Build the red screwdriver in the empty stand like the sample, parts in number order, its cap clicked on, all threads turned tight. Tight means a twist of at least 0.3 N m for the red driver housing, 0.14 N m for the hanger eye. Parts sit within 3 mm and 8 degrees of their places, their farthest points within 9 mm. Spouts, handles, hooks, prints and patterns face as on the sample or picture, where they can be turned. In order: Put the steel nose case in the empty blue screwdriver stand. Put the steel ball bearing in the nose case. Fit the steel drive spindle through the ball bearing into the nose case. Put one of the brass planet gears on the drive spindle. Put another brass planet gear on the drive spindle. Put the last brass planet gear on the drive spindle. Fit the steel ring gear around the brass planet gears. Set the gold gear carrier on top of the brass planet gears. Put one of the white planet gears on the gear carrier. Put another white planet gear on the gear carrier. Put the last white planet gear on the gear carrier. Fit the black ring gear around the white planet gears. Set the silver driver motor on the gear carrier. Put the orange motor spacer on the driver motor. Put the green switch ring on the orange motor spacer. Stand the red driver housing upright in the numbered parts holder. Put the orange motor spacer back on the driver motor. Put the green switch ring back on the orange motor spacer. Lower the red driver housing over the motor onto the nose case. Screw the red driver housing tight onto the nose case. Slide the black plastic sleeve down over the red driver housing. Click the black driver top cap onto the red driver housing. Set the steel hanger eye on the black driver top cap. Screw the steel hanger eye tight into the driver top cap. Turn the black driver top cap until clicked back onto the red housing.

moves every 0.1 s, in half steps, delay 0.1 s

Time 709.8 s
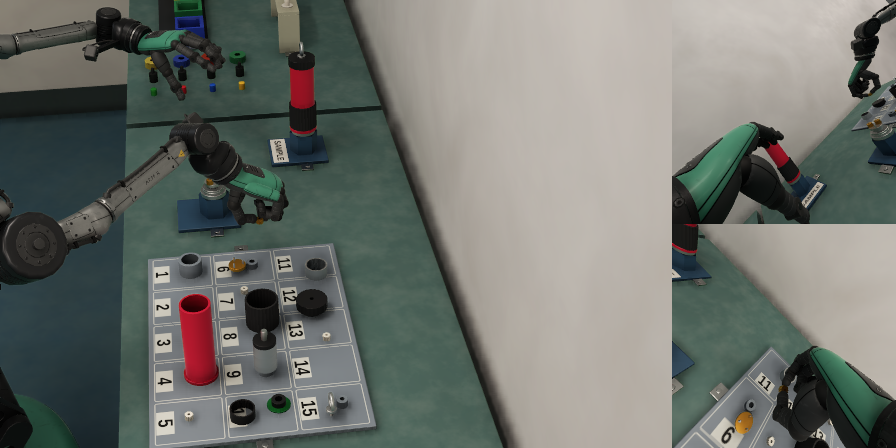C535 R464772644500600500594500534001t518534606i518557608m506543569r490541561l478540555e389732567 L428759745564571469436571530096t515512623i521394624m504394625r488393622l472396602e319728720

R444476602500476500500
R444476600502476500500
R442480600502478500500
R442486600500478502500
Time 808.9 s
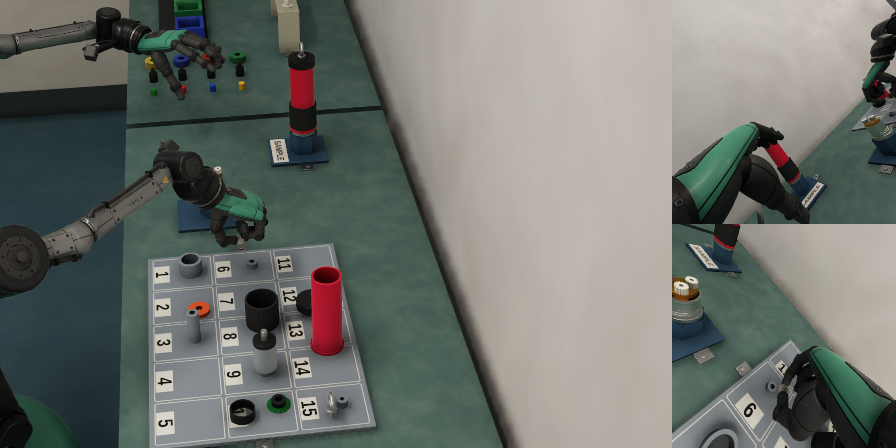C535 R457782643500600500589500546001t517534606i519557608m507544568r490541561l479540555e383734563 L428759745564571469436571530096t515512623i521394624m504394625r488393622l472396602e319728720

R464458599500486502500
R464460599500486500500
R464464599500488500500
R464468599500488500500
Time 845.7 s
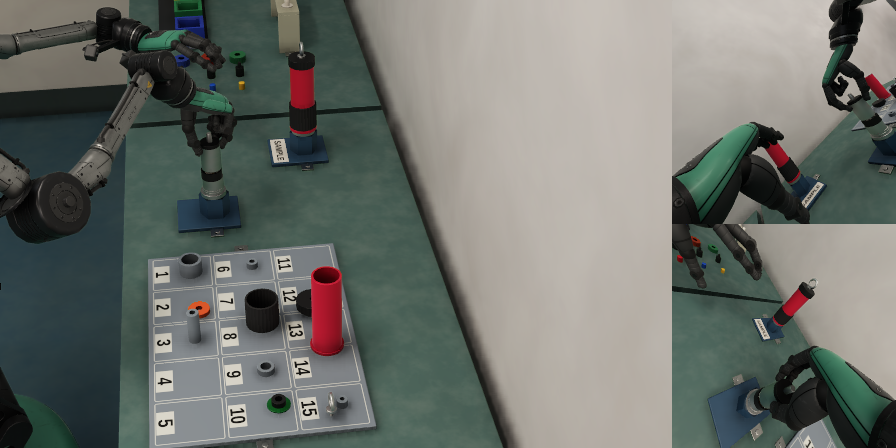C535 R441760686503600499573498568028t515524624i524566625m506569625r490543556l478542551e392732591 L428759745564571469436571530096t515512623i521394624m504394625r488393622l472396602e319728720

hold
hold
Rt501511498i499494499m500494498
Rt499500500i500499500m500499500
Rt500499500i500501500m500501500
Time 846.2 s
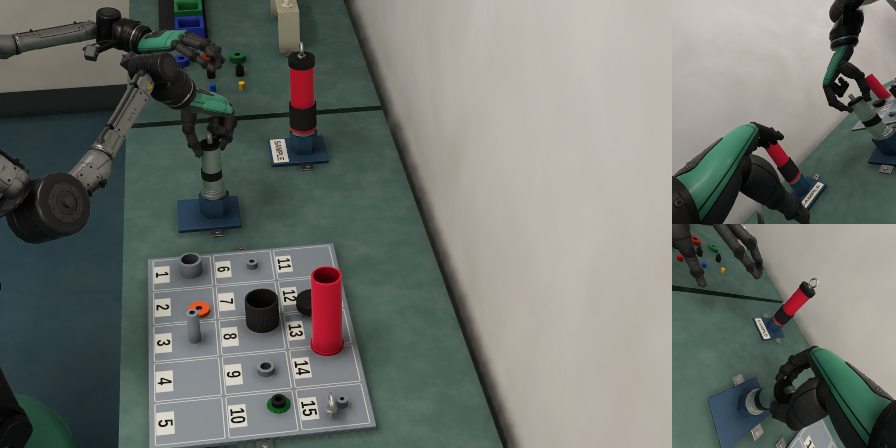C535 R441761686503600499573498568029t515524624i524566626m506569626r490543556l478542551e392732591 L428759745564571469436571530096t515512623i521394624m504394625r488393622l472396602e319728720

R500500498t500499500i500502500m500502500
Rt500499500i500503500m500502500
Rt500498500i500503500m500503500
Rt500494500i500508500m500506500r500499504l501498502
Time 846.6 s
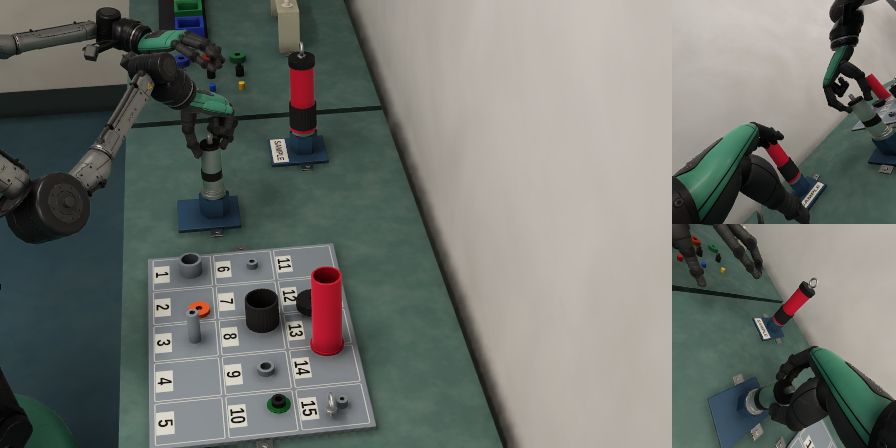C535 R441761685503600499573498568034t515521625i525569626m507571626r490543556l478542551e392732591 L428759745564570469436571530096t515512623i521394624m504394625r488393622l472396602e319728720

Rt500495500i499507500l500499503
Rt500497500r500498507l501498505
Rr500500504l500499504
Rr500501503l500500502
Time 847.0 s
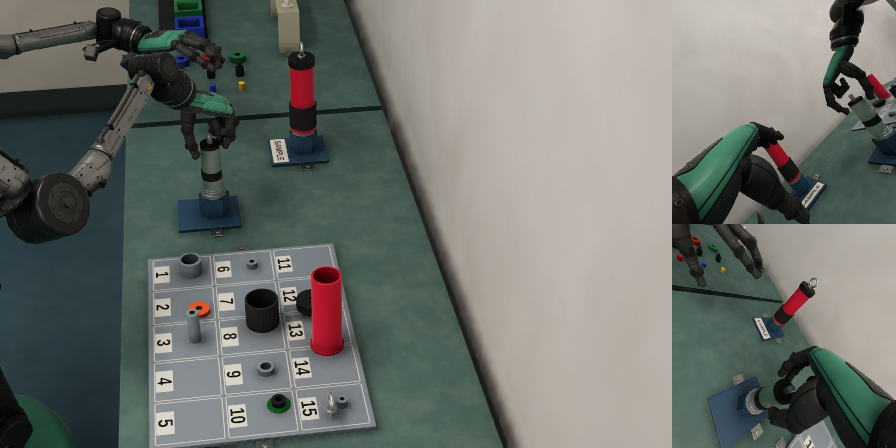C535 R441761685503600499573498568045t515517625i524576626m507577626r490541562l478540555e392732591 L428759745564571469436571530096t515512623i521394624m504394625r488393622l472396602e319728720

Rr500500502l500500502
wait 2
R500484500r500499501l501500501
R500468500
R500450500r500499501l501500501e518486503
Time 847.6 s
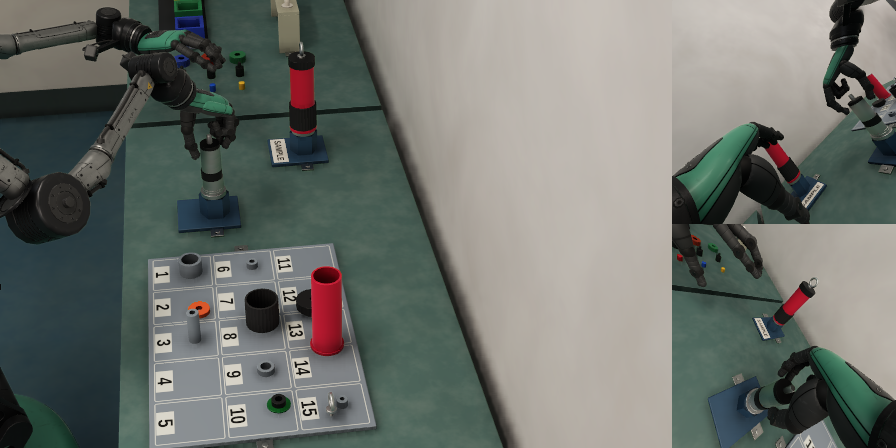C535 R441760685503600499573498568046t515516625i524577626m507577626r490541565l478540558e392732591 L428759745564571469436571530096t515512623i521394624m504394625r488393622l472396602e319728720

R498444502
R498450500r500500501
R500462500
R500480500
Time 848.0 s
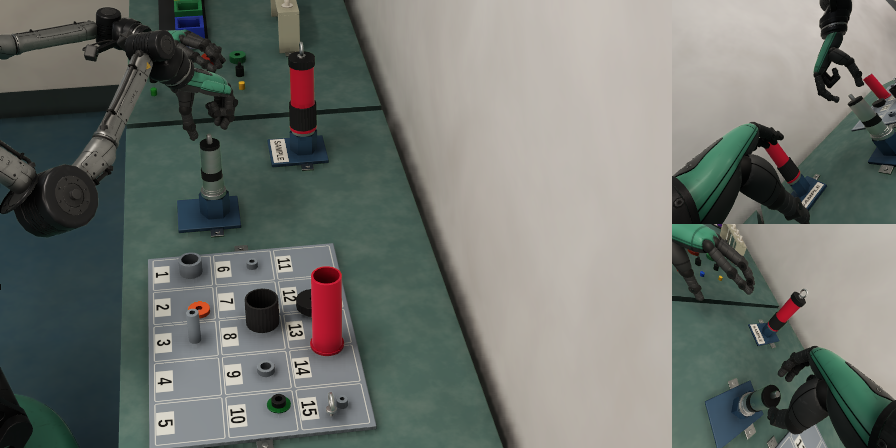C535 R441750685504600499573498568046t515516625i524577626m507577626r490540566l479540559e395729592 L428759745564570469436571530096t515512623i521394624m504394625r488393622l472396602e319728720

hold
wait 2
Ri500502500m500499499
Rt500494501i498509501m499490495
Rt500483501i495519501m498477480
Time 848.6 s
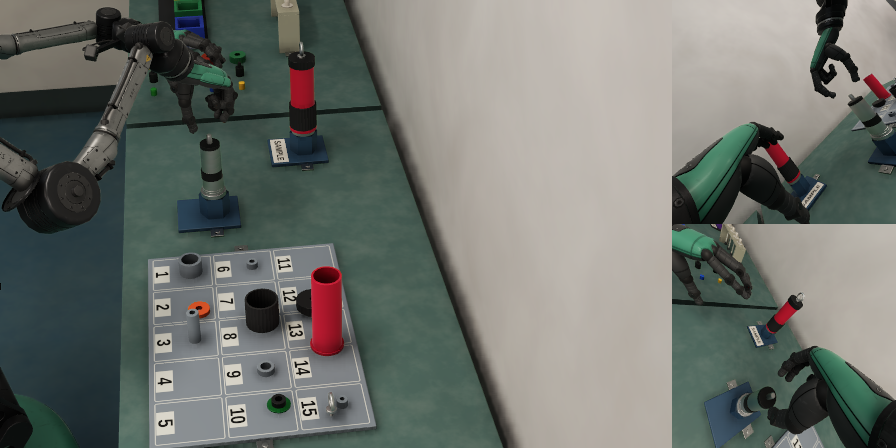C535 R441747685503600499573498568046t515516625i524577626m507577626r490540566l479540559e396728593 L428759745564571469436571530096t515512623i521394624m504394625r488393622l472396602e319728720

Rt500476499i494523499m499471462
Rt500479497i494518496m501480459
Rm501492472
Rm501499489
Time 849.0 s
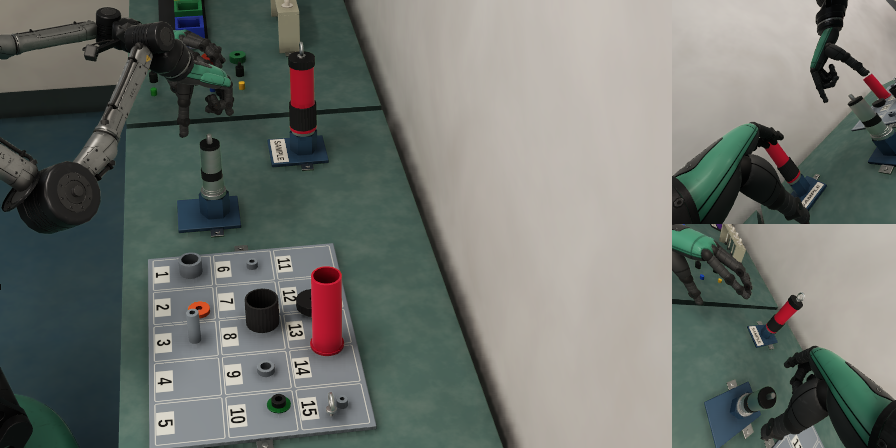C535 R441747685503600499573498568066t515493624i517602625m505545587r490540566l479540559e396728593 L428759745564571469436571530096t515512623i521394624m504394625r488393622l472396602e319728720

Ri499501500m500500496
hold
Rt500502501i500498501
R500504488t500512502i500488502
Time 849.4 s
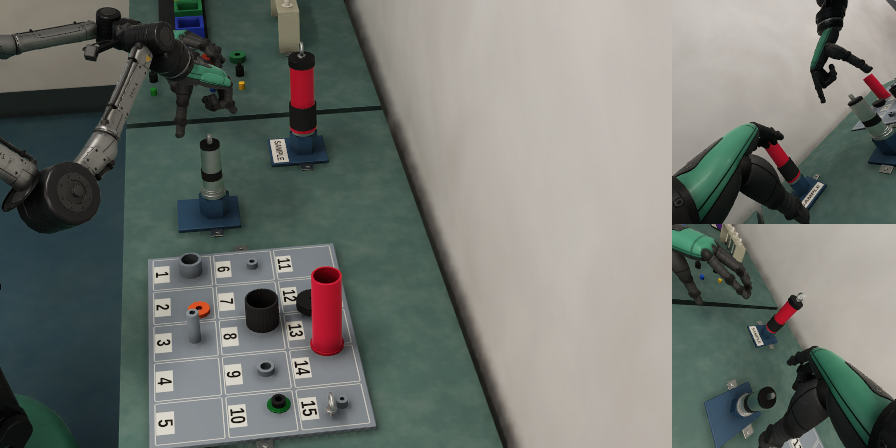C535 R441747685503600499573498568072t515488623i515606624m506544575r490540566l479540559e396728593 L428759745564571469436571530096t515512623i521394624m504394625r488393622l472396602e319728720

R499512468500502500500t500516501
R500524440502506500500t500513498i500489500
R501534414502508500500t500509493i500489491
R500540400502510500500t501510487i500489487
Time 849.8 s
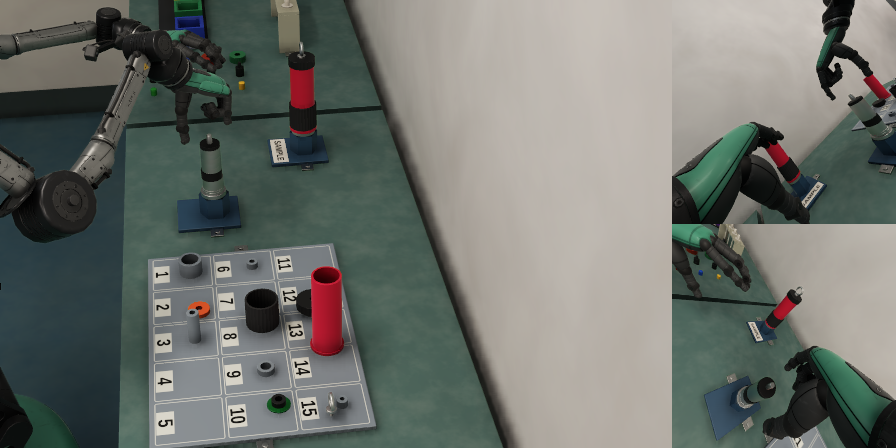C535 R441750680503600499574498567050t515503624i515593626m506544574r490540566l479540559e394730587 L428759745564570469436571530096t515512623i521394624m504394625r488393622l472396602e319728720

R500542396500510500500t501510485i501489484
R500544396500510500500t500504491i500497492
R500544396500510500500t500504494i501497495
R500544396502510500500t500502499i500499500
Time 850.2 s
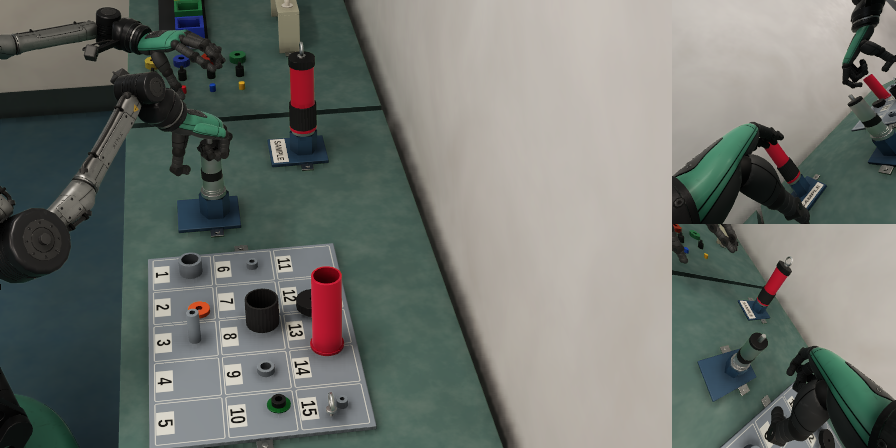C535 R441759659504600500579497561031t516515609i516578609m506544574r490540566l479540559e388733567 L428759745564570469436571530096t515512623i521394624m504394625r488393622l472396602e319728720

R500542396502510500500t501507499i501494499m500499498r500500498l500500498
R500544396502510500500t500503499i500498499m500499500r500500499l500499500
R500546398500510500500t501506498i501494497m500500498r500500498l500500499
R500550402500510502500t500497500i500502500m500500501r500500501l500500501
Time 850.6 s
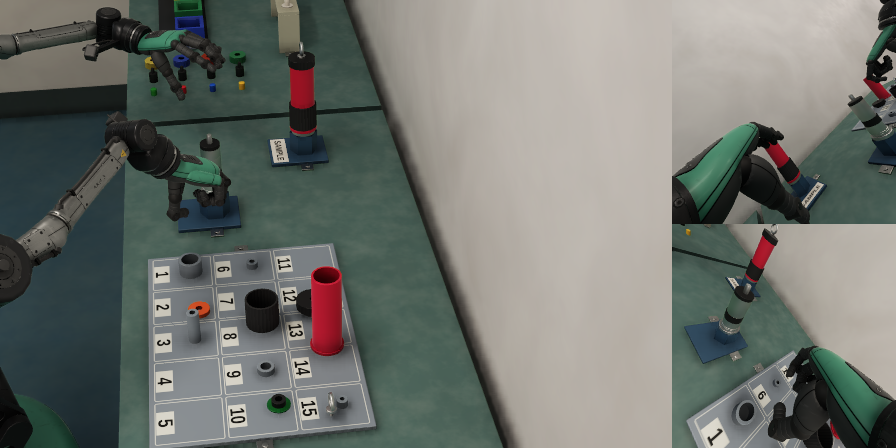C535 R441768637504600502583496555024t516520607i516574608m506543573r490540565l479539558e379729547 L428759745564570469436571530096t515512623i521394624m504394625r488393622l472396602e319728720

R500556406500508502500
R499566416502508500500
R499576430t500499500
R500572452500506500500
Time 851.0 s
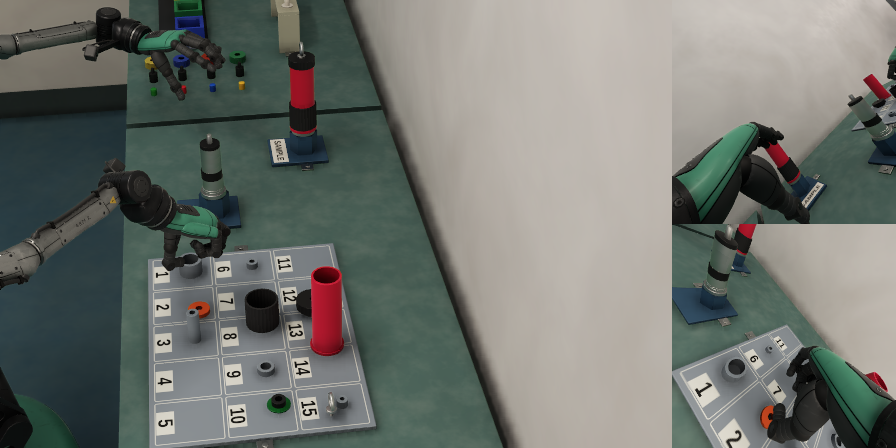C535 R441779618504600502586496550027t516518607i516576608m506543574r490540566l478539559e370723534 L428759745564570469436571530096t515512623i521394624m504394625r488393622l472396602e319728720

R501556476
R500536494
hold
hold
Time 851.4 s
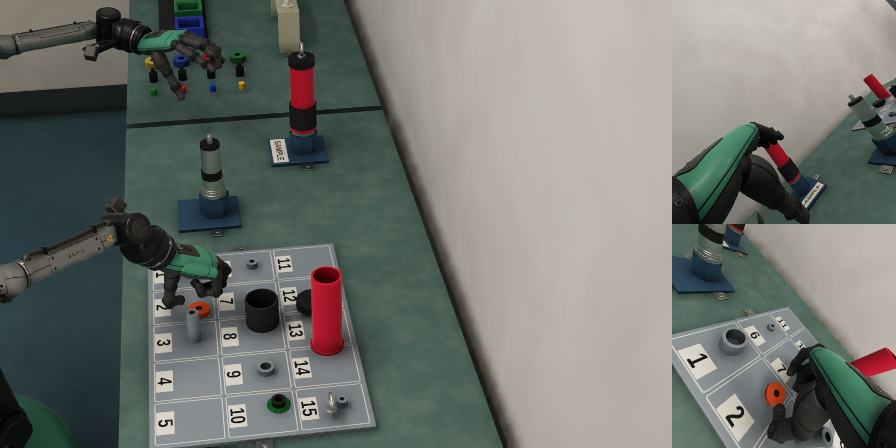C535 R441791611504600502588496548027t516518607i516576608m506543574r490540566l478539559e366724533 L428759745564571469436571530096t515512623i521394624m504394625r488393622l472396602e319728720

hold
hold
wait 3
R502512498
R506526496
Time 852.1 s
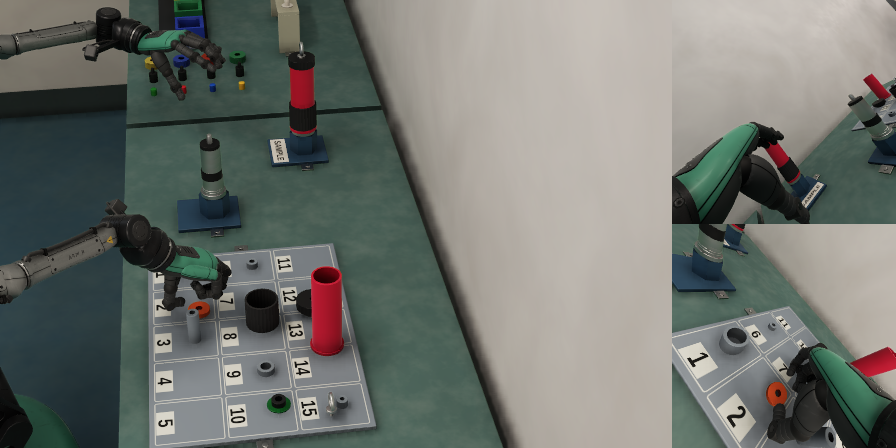C535 R441792612504600502588496548027t516518607i516576608m506543574r490540566l478539559e366724534 L428759745564571469436571530096t515512623i521394624m504394625r488393622l472396602e319728720

R504532496
R502528498
R500516500
hold
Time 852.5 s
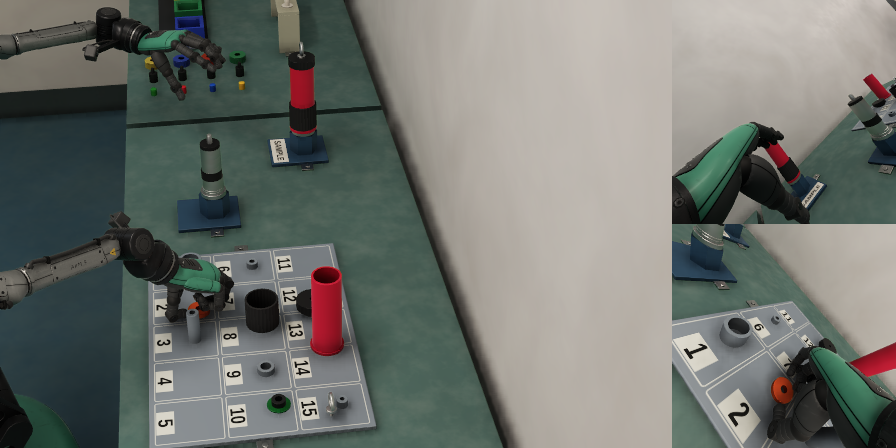C535 R442798611504600502588496548027t516518606i516576608m506543574r490540566l478539559e366726535 L428759745564571469436571530096t515512623i521394624m504394625r488393622l472396602e319728720

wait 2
Rt500505500i500495500
hold
R500502500t501504500i501495500
Rt501502500i501495500
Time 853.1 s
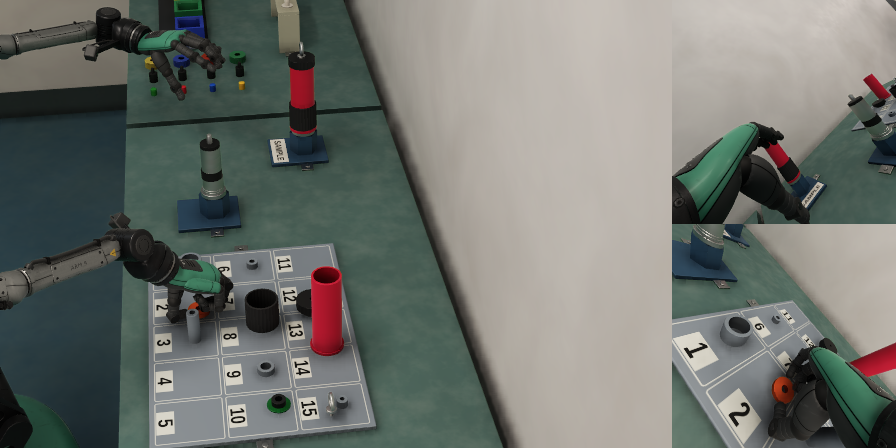C535 R442798611504600502588496548022t516521606i517572608m506543574r490540566l478539559e366726536 L428759745564570469436571530096t515512623i521394624m504394625r488393622l472396602e319728720

Rt501502500i501495500
Rt500498500i500499500
Rt500500499i500499499m500500499r500500499l501500499
Rt500501500m501500497r500500497l501500497
Rt500503500i500497499
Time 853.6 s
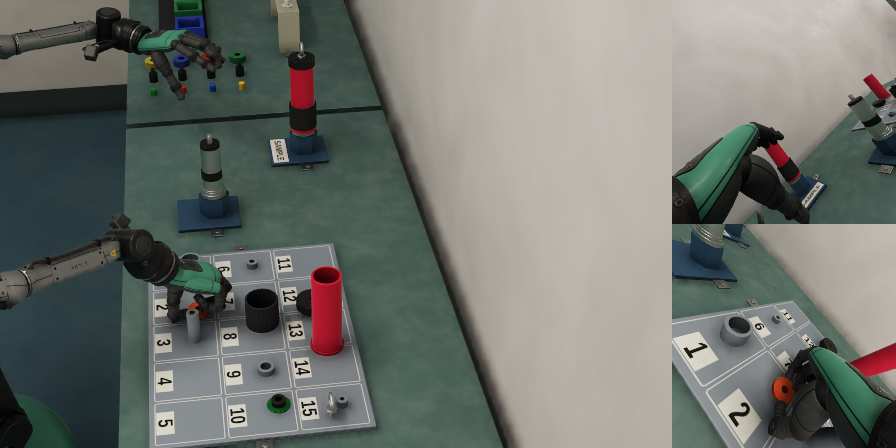C535 R442798611504600502588496548020t516521606i517569608m506543574r490540566l479539559e366726536 L428759745564570469436571530096t515512623i521394624m504394625r488393622l472396602e319728720

Rt500502500m500500497r500500497l500500497
Rm500500497r500501497
Rm500500497l500501498
hold
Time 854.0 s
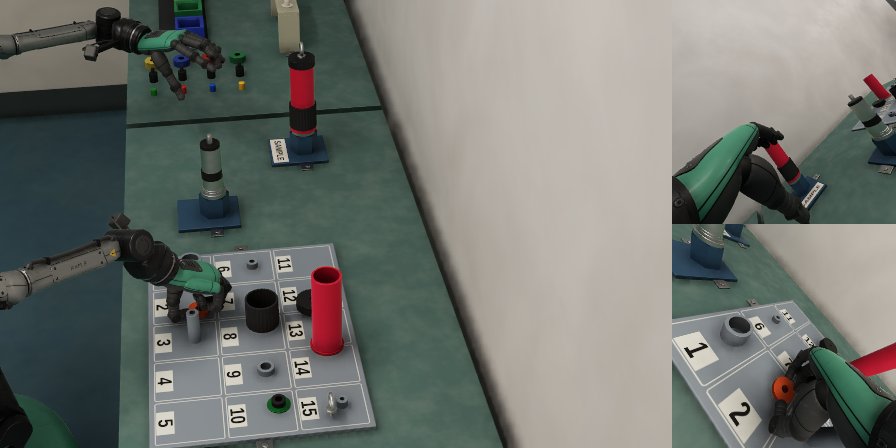C535 R442798611504600502588496548018t516523606i517568607m506543570r490540562l479539555e366726536 L428759745564570469436571530096t515512623i521394624m504394625r488393622l472396602e319728720

R500492500m500501498r500501499
R500476502
R501456514500498500500e514484489
R501438534500496500500
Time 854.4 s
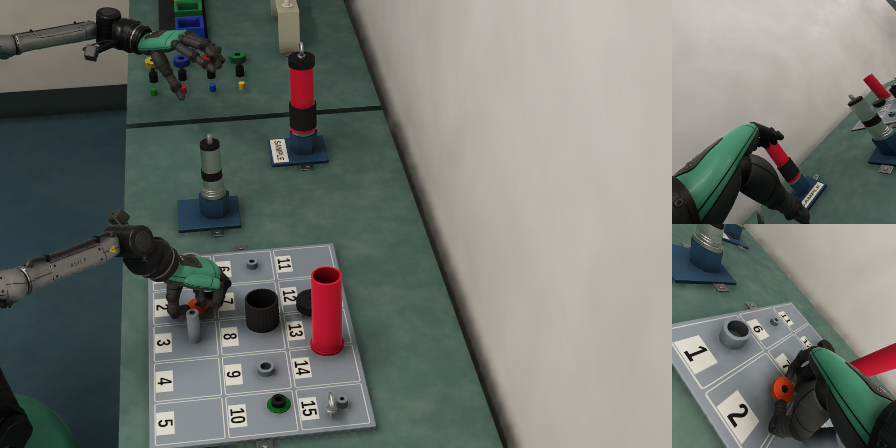C535 R442795611504600502588496548019t517523606i517568607m506544567r490542560l479540554e366725535 L428759745564571469436571530096t515512623i521394624m504394625r488393622l472396602e319728720

R502430556500494500500
R501432574500492500500
R499436584500492500500
R499440590500492500500
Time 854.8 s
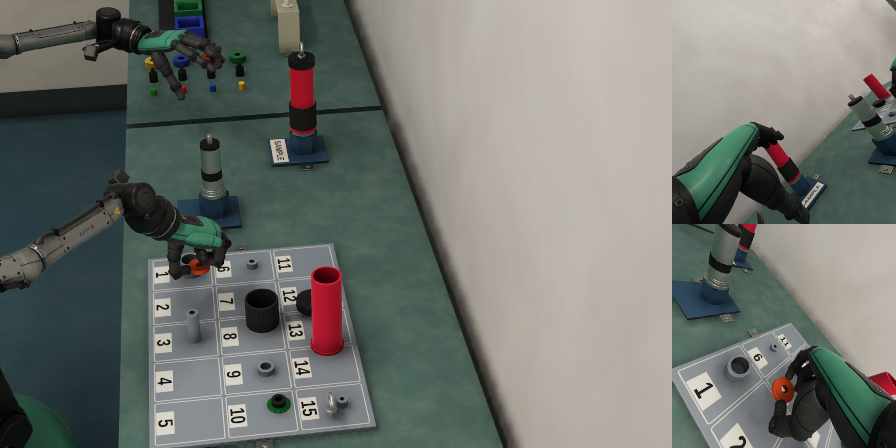C535 R442781624504600502585496552019t517523606i517568607m506544567r490542560l479540554e371725537 L428759745564570469436571530096t515512623i521394624m504394625r488393622l472396602e319728720

R499442592500492500500
R502444594500490500500
R500446594500490500500
R499446592502490500500
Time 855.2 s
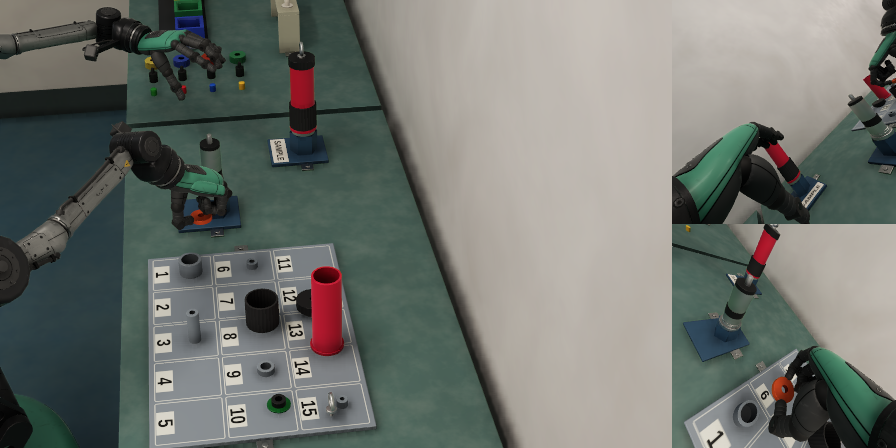C535 R442770643504600502582496557019t517523606i517568607m506544567r490542560l479540554e379731550 L428759745564571469436571530096t515512623i521394624m504394625r488393622l472396602e319728720

R499446592502490500500
R502446594500490500500
R502450594500492500500
R500452594500492500500
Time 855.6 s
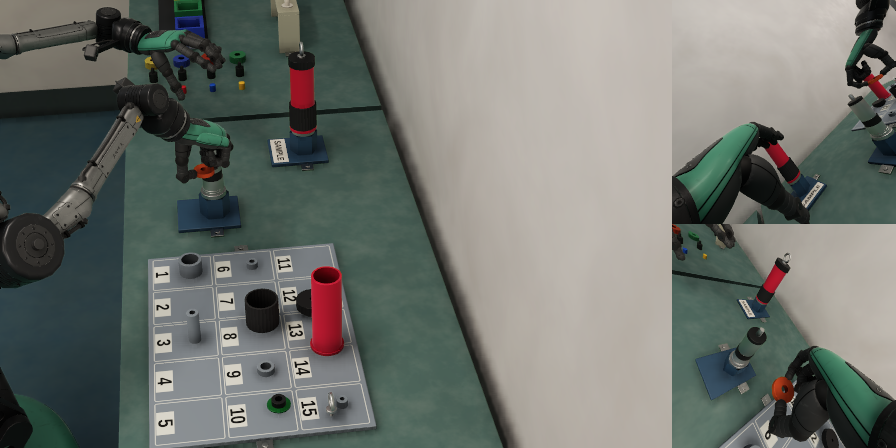C535 R442759662503600502578496563019t517523606i517568607m506544567r490542560l479540554e387733567 L428759745564571469436571530096t515512623i521394624m504394625r488393622l472396602e319728720

R500460594502492500500
R502468594502490500500
R501488576500492500500
R500512544
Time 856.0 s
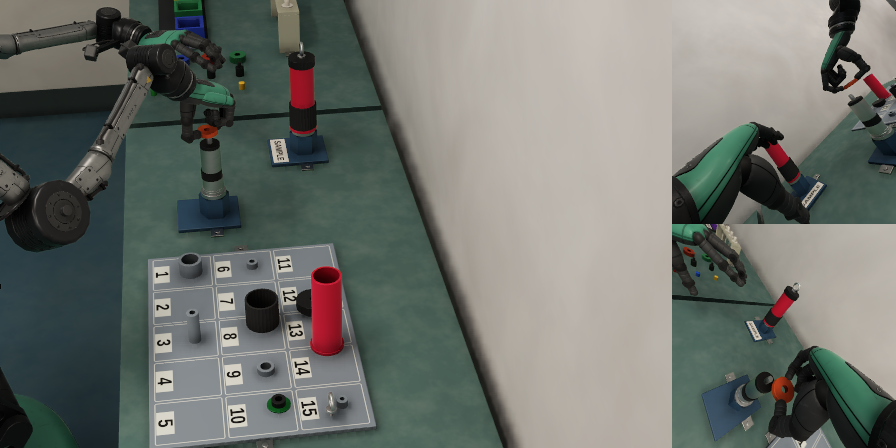C535 R442751681503600503574496568019t517523606i517568607m506544567r490542560l479540554e393731585 L428759745564571469436571530096t515512623i521394624m504394625r488393622l472396602e319728720

R499522516
R498516502
hold
hold
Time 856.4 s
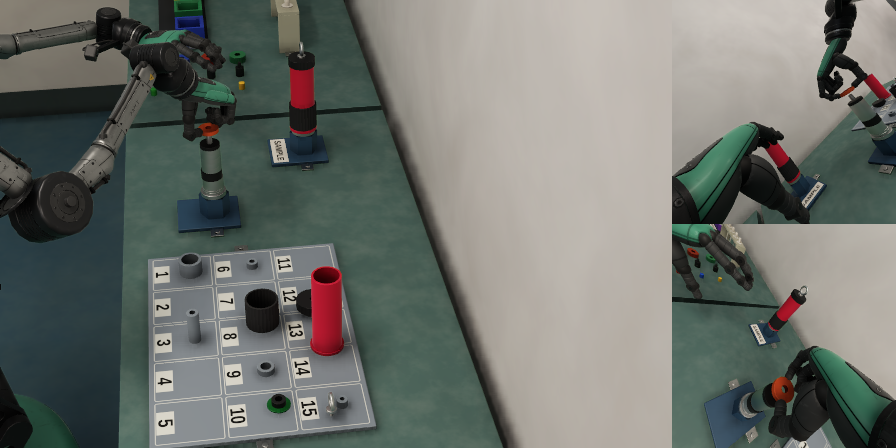C535 R442754685503600502573496568019t517523606i517568607m506544567r490542560l479540554e393731590 L428759745564571469436571530096t515512623i521394624m504394625r488393622l472396602e319728720

hold
hold
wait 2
R500502498
R500504500t500502500i501497500
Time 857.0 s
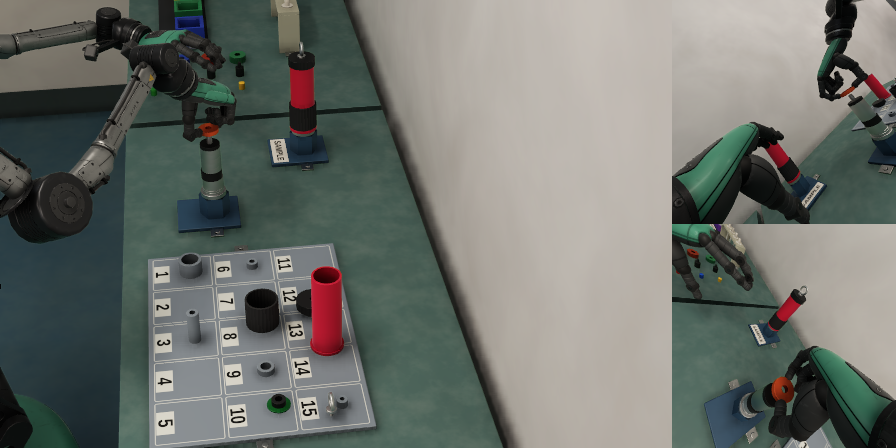C535 R442755685503600503573496568019t517523606i517568607m506544567r490542560l479540554e393731590 L428759745564570469436571530096t515512623i521394624m504394625r488393622l472396602e319728720

R500506500
R500508500
R500516500
R500520500
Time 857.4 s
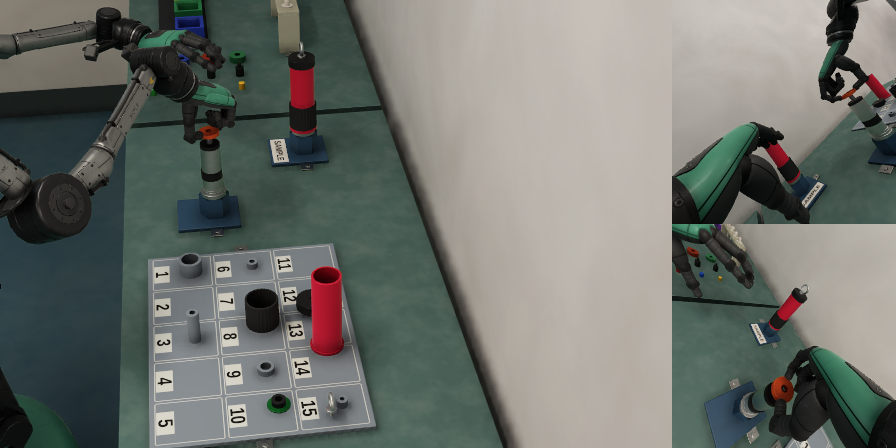C535 R442756685503600503573496568018t517523607i518568608m506544567r490542560l479540554e392731590 L428759745564570469436571530096t515512623i521394624m504394625r488393622l472396602e319728720

R500520500
R500514500
hold
hold
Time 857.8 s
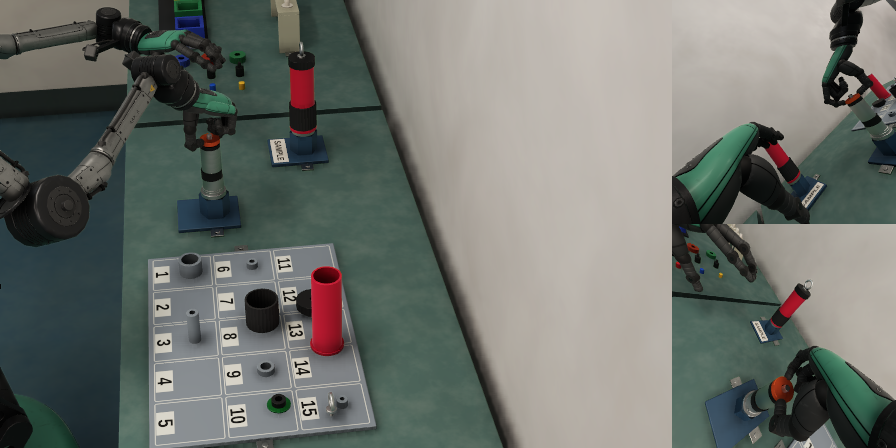C535 R442760685503600503573496568018t517523607i518568608m506544567r490542560l479540554e392732589 L428759745564571469436571530096t515512623i521394624m504394625r488393622l472396602e319728720

hold
Ri500498499
Rt500500499i500499500
Rt500499500i500501500
Rt500498500i500502500
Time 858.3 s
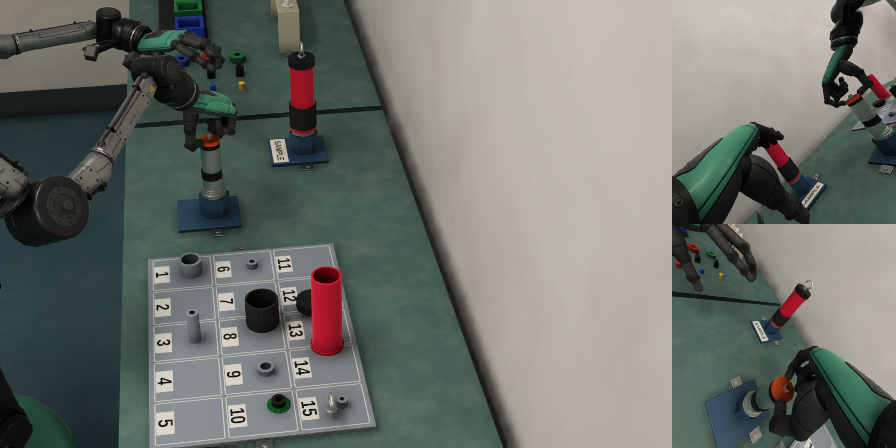C535 R442760685503600503573496568018t517523606i518569609m506544567r490542560l479540554e391732589 L428759745564571469436571530096t515512623i521394624m504394625r488393622l472396602e319728720

Rt500497500i500502499
Rt500497500i500503500
Rt499496500i499506500m500499503r500500502l500500502
Ri499505500m500499505r500498503l500499503
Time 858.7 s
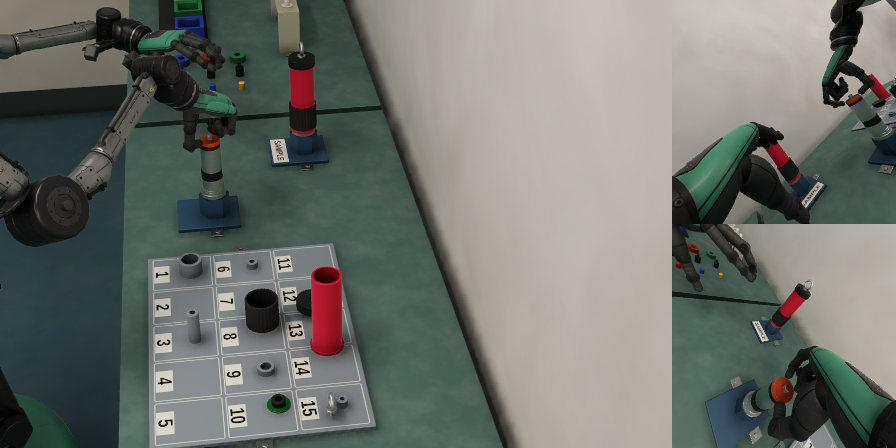C535 R442760685503600503573496568023t517520607i517572608m506544567r490542560l479540554e391732589 L428759745564571469436571530096t515512623i521394624m504394625r488393622l472396602e319728720

Rt500499500m500500505r500499504l501498503
Rm500500504r500499503l501499503
Rl500500502
Rr500500502
Rl500500501
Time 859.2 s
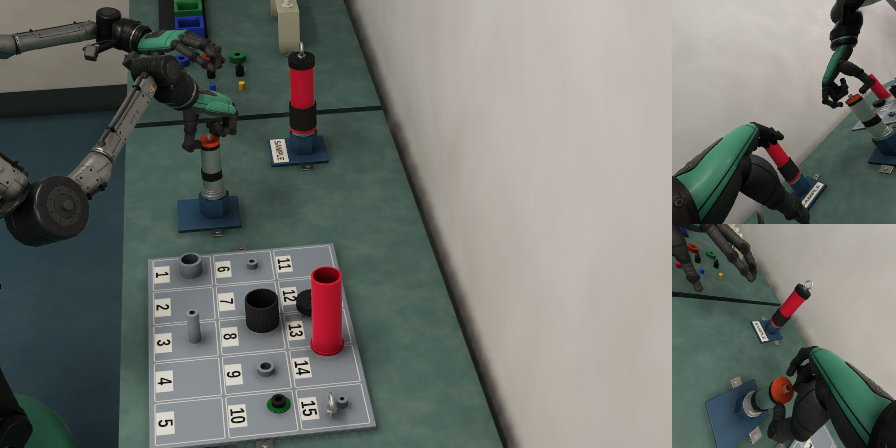C535 R442760685503600503573496568027t516518607i517576608m506543574r490540565l479539559e392732589 L428759745564571469436571530096t515512623i521394624m504394625r488393622l472396602e319728720

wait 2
R500480498t500505500i500495500
R502460494
R507448472500504500500i500496500
R514454443500508500500
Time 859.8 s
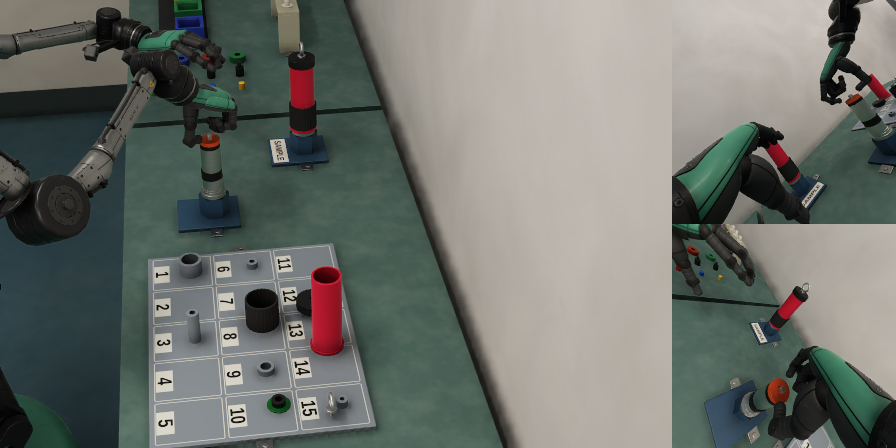C535 R442756684503600503573496568021t516521607i517572608m506543574r490540566l479539560e392731589 L428759745564570469436571530096t515512623i521394624m504394625r488393622l472396602e319728720

R521472415500514500500t500498500i500498499e506496438
R526490399500518502500t500499500i501497499m500500498r500500498l500501498
R530506391500518502500t500501500i500499500m500500501r499500500l501500500
R528512391498518502500i500499500m499500500
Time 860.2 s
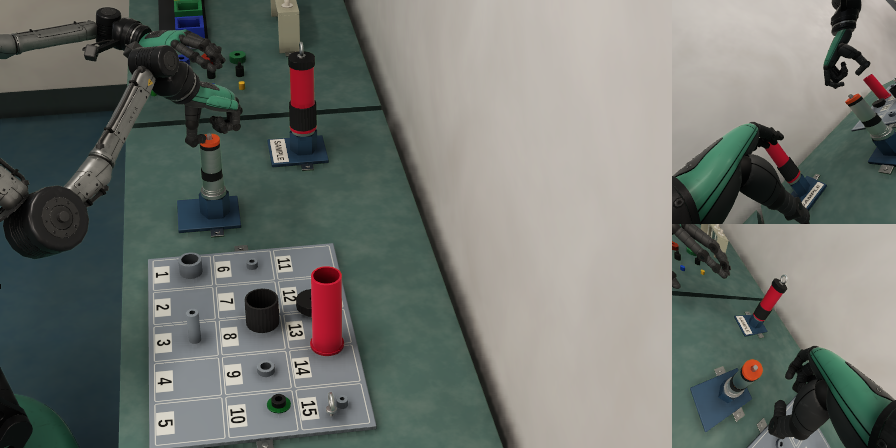C535 R446750669503600503579496561020t516522607i517569607m506543573r490540566l479539559e393731578 L428759745564570469436571530096t515512623i521394624m504394625r488393622l472396602e319728720

R528516393498518502500i500501500m500500501r500500501l500500501
R528516393498518502500
R528516393498518500500
R528516393500518500500
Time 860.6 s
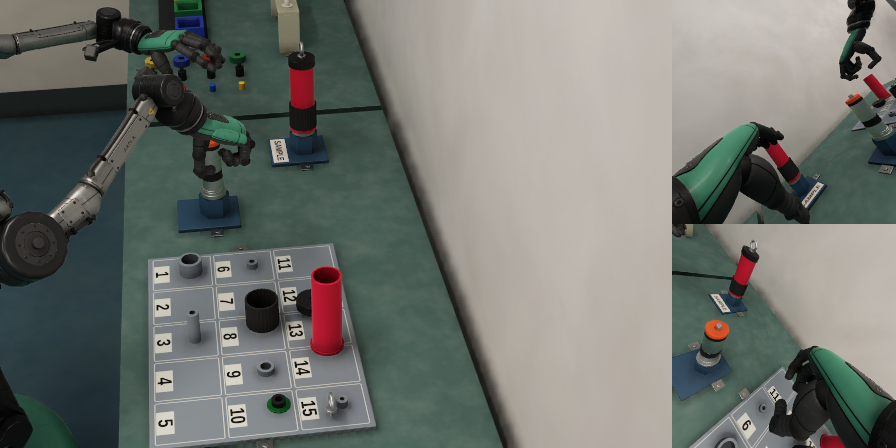C535 R452753647502600502586497551018t516523607i517570607m506543574r490540566l479539560e389730562 L428759745564570469436571530096t515512623i521394624m504394625r488393622l472396602e319728720

R528516391500518502500
R528516391498518502500
R528516393498518500500
R528518393498518500500
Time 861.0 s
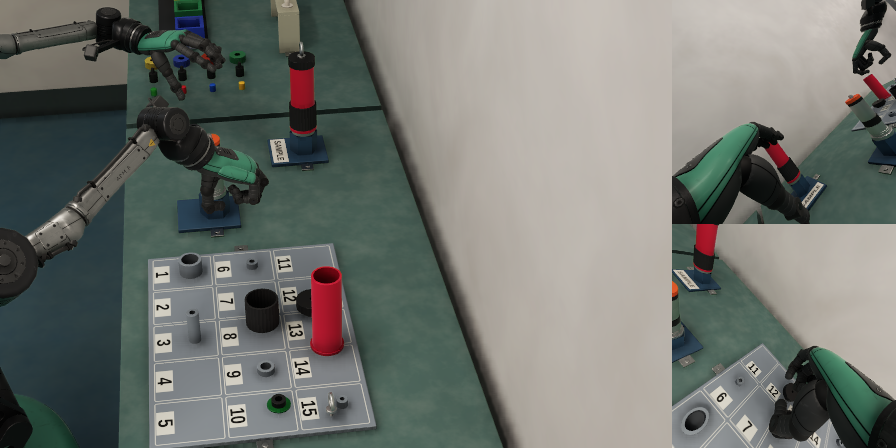C535 R458756624502600502592498539018t516523607i517570607m506543574r490540566l479539560e383726547 L428759745564570469436571530096t515512623i521394624m504394625r488393622l472396602e319728720

R528516393498518502500
R528516393498518502500
R528516393498518500500
R528518393500518500500
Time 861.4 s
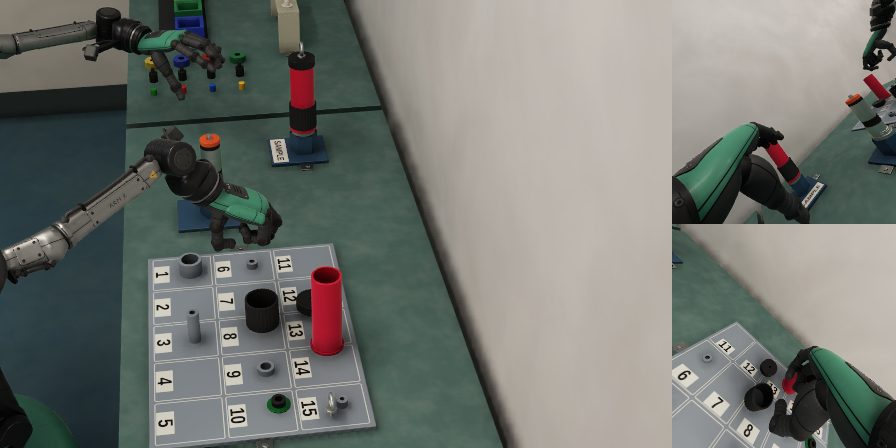C535 R463760602501600501596499527018t516523607i517570607m506543574r490540566l479539560e377722537 L428759745564570469436571530096t515512623i521394624m504394625r488393622l472396602e319728720

R530516393500518500500
R528520393498518500500
R526528397498518500500
R524538401498518500500
